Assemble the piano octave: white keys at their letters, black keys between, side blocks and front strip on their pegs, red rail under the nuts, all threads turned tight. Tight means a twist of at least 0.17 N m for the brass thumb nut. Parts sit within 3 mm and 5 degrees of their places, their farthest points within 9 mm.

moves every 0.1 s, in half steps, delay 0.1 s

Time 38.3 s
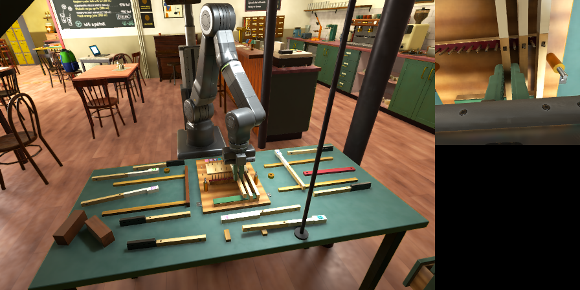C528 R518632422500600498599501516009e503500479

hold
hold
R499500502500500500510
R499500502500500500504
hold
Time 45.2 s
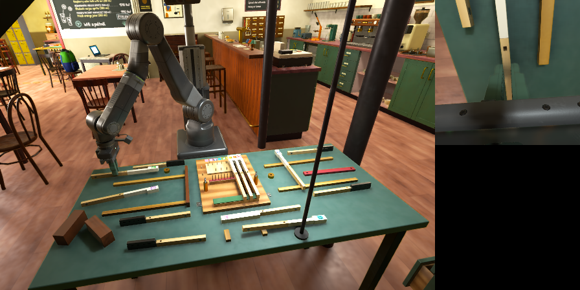C528 R392636445500600500515500401009e441504477

R553418491500482500500
R590436485500472500500
R614464482499462502500
R621486480499456502500
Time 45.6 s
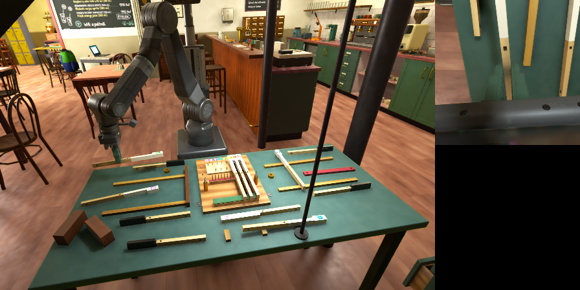C528 R403619443499600500529500404009e454496487

R623498478500452500500
R625500479498450499500
R625500479498448499500
R625500479500448500500
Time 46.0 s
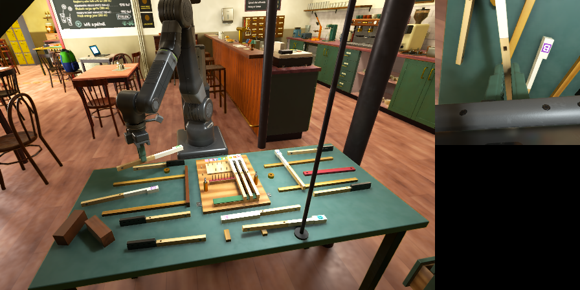C528 R427617438498600500556501417009e467492492

R624500476498448499500
R624500476499448498500
R625502479499448498500
R625502479498448499500
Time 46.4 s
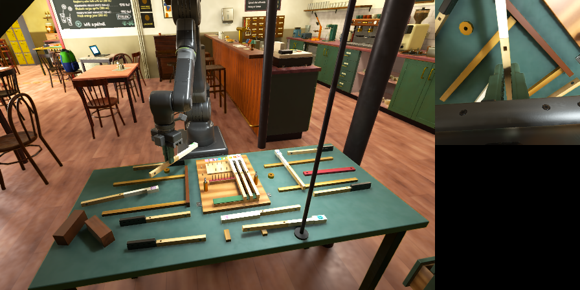C528 R457617433498600498586501450009e476491495

R626500477498448499500
R626500477499450498500
R623502478501454498500
R619504479501458498500
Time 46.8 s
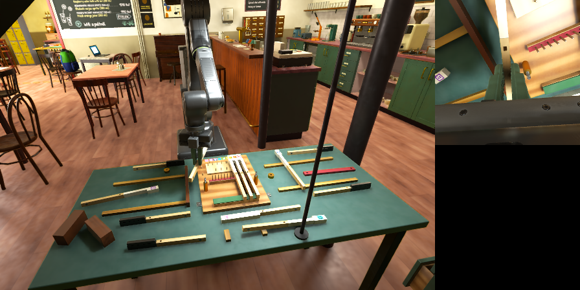C528 R484617428499600496599501486009e484492494

R606506479499468498500
R593512482499478498500
R573520486498486499500
R553524491500490500500
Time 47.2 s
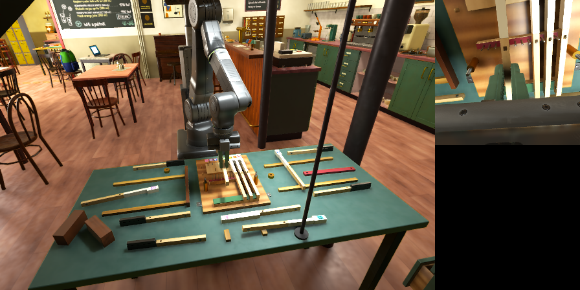C528 R508618423500600496599500511009e493494489

R531524495
R513520498
R504512499
hold
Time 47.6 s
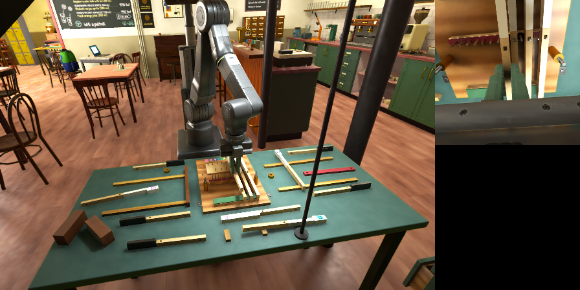C528 R516624422500600496599501516009e499497484

hold
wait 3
R495498503
hold
hold
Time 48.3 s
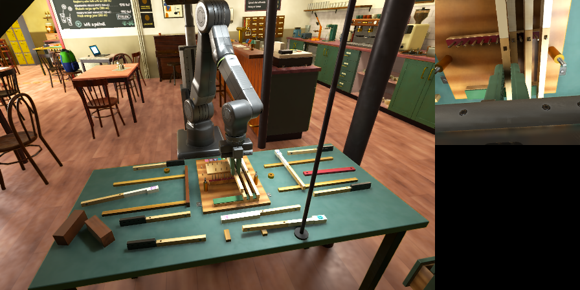C528 R516624422500600496599501516009e499497484

hold
R499504502
R499510502
R499514502
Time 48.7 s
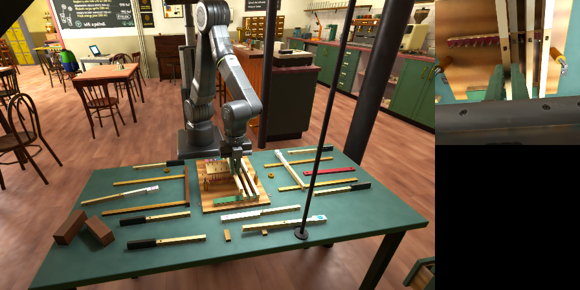C528 R515625422500600496599501515009e499497483

R500516500
R500514500
R498514501498500499500
R499512502496500499500
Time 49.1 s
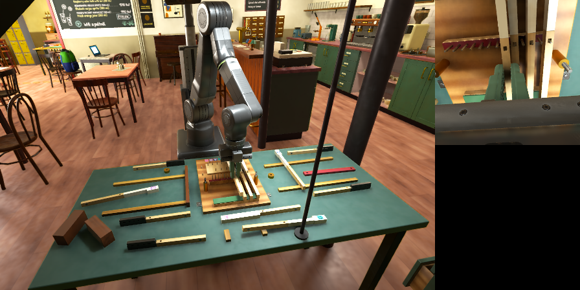C528 R515628422500600496599501515009e500498481

R499510502496500499500
R499506502
hold
hold
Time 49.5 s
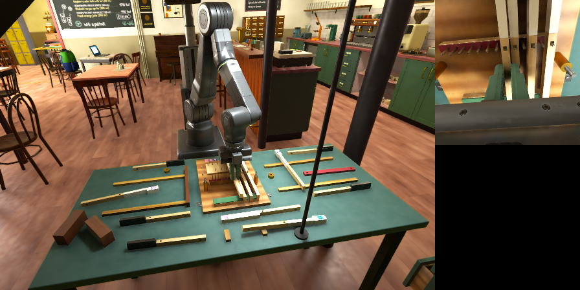C528 R516631422501600494599500515009e501499480

hold
R499498502498500499510
R499498502498500499504
R499498502500500500500
hold
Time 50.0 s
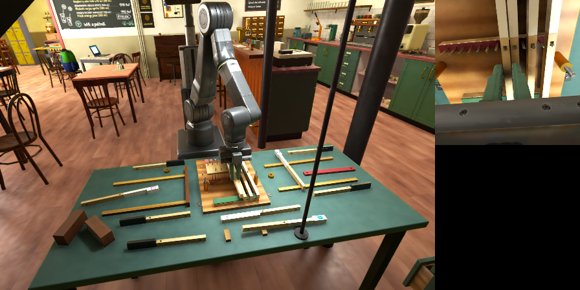C528 R516630422501600493599500515019e501499480

hold
hold
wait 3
R498482499
R502464494500504500500
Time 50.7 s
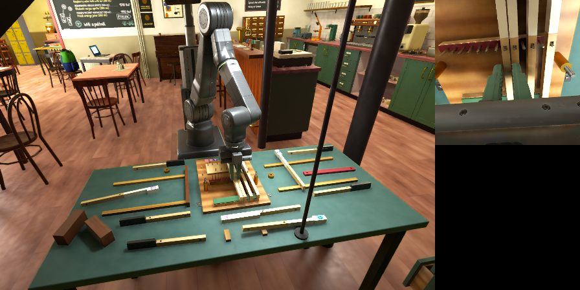C528 R516630422501600493599500515013e501499480

R513456477500518500500
R526458455500534500511
R533470445500546500500
R533486445500552500500
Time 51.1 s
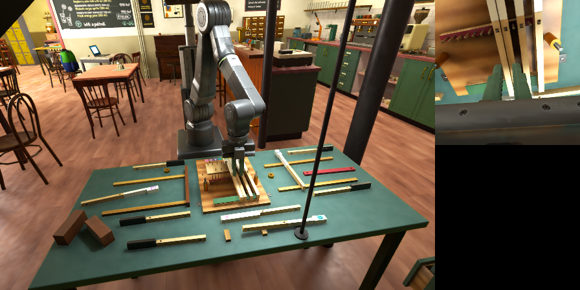C528 R519622416500600493600500502013e500498482

R530494448500554500500
R530496448501556498500
R530498448501556498500
R527500450500554500500
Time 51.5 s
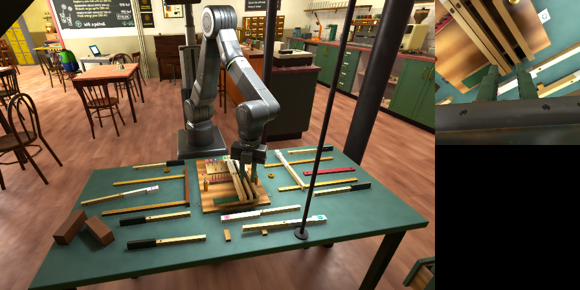C528 R526620404498600495592500462024e505502475

R529500450500554500500
R529500450499556498500
R529500450499556498500
R529502450500556500500
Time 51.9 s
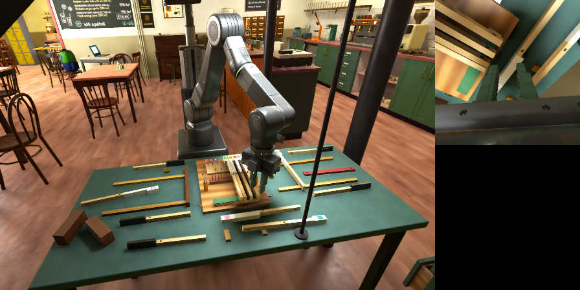C528 R532620393496600496568500427024e510508466

R530506448500554500500
R530512446498552499500
R526520454498544499500
R521528464501532498500
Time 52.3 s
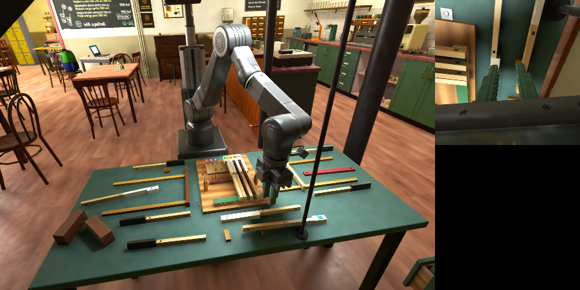C528 R539622381495600498533500406024e515517457

R513526479501518498500
R505520491498508499500
R500510500
R498502501
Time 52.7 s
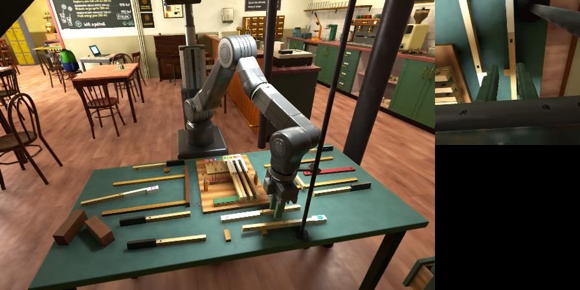C528 R542628375495600499517500401024e518523452

hold
hold
R495518494500502500500
R495536490
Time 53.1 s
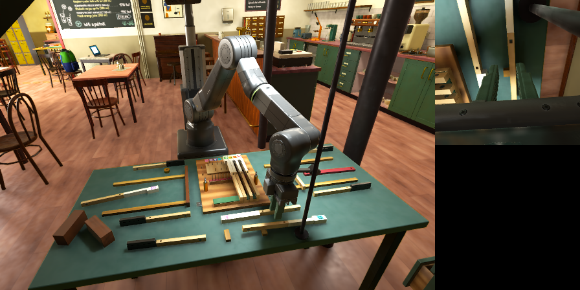C528 R542628375495600499517500401024e518523452

R495542490500502500500
R495532494
R496524499
R499514502
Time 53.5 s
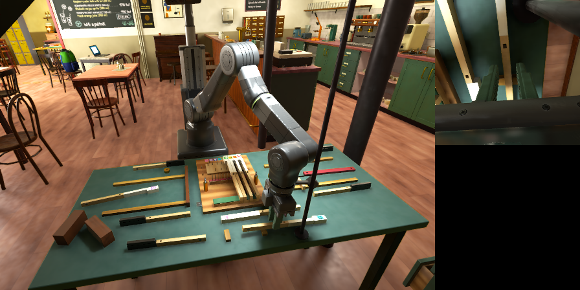C528 R541637373495600499515500401024e520528448

R499506502
hold
hold
R499498502500500500476
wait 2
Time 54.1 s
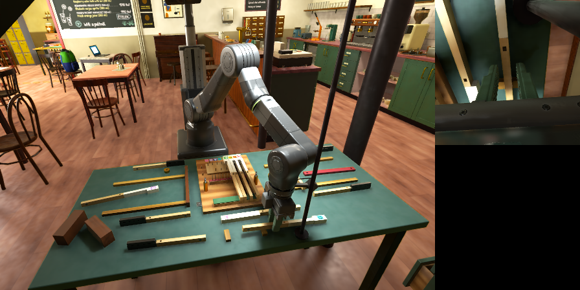C528 R542639373495600499515500401024e520529447

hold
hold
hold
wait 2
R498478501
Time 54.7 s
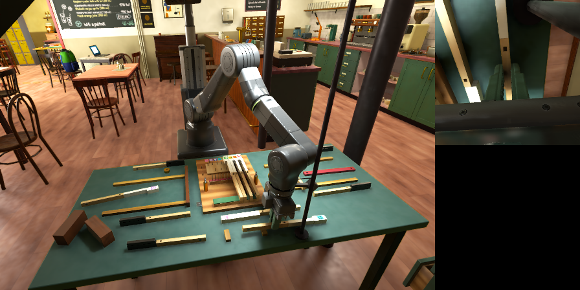C528 R542639373495600499515500401009e520529447

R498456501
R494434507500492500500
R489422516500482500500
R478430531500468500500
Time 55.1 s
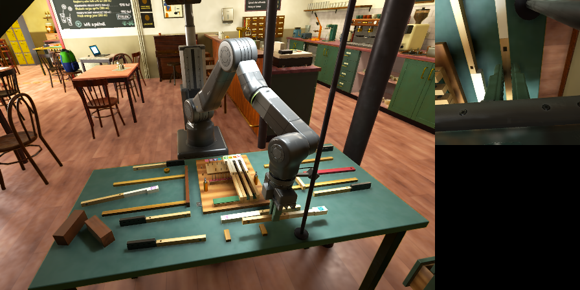C528 R541628374495600499520500402010e518525450

R467450547500454500500
R464468552500448500500
R464482552500446500500
R464492552502446501500
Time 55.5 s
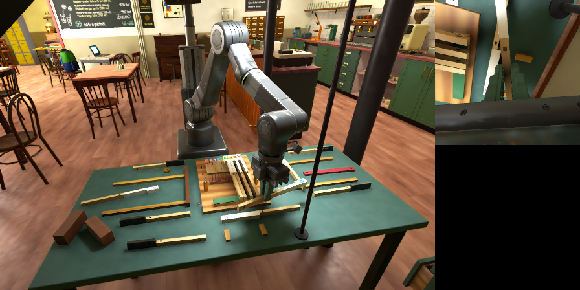C528 R535619382496600497548499412009e512514460

R463496554502446501500
R463496554500446500500
R463498554500446500500
R463498554502446501500
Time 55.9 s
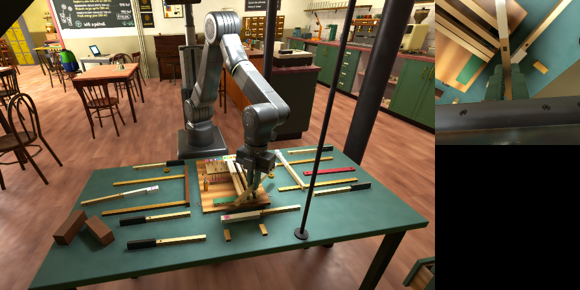C528 R528618394497600496579500439009e507506469

R464498552502446501500
R464500552500446500500
R463502554500446500500
R462504558500448500500
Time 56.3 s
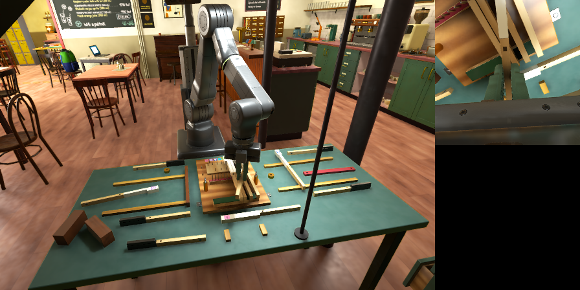C528 R519618407499600495598500481009e501500477

R461510559500452500500
R466518552502464501500
R473522542502478501500
R482522526500490500500
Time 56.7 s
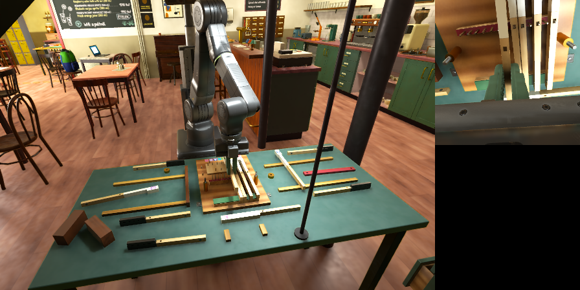C528 R511621418501600495599500513009e497496483

R490518512
R496512505
R499504502
hold
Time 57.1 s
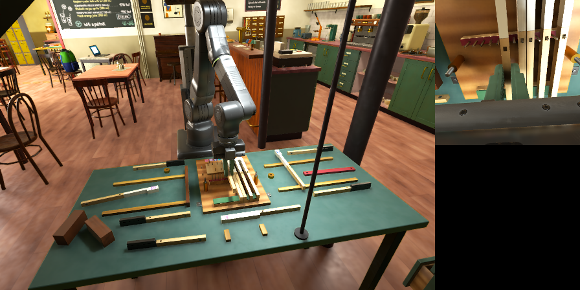C528 R510625421501600495599500515009e496497483

hold
R500504500
R500510500
R500514500
R500514500
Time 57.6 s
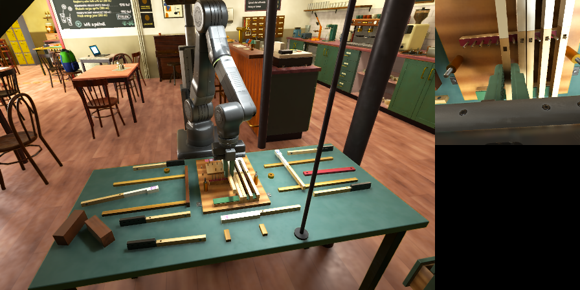C528 R510626421501600495599500515009e497497482

R500516500
R499518502
R499520502504500501500
R500520500508500502500
